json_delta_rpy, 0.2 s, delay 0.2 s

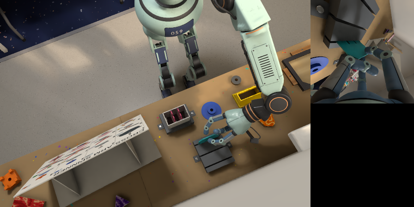R 596 -85 79, 5 -80 -60, 4 -60 80, 26, tips 0 28 103, 14 7 147, -17 9 147. Base. Camera 763 -260 955, -37 3 -93, 31 95 -10

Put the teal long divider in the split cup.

{"arm": {"grip": 0.09, "middle": {"middle_x": 2.1, "middle_y": -0.6, "middle_z": -0.8}}}
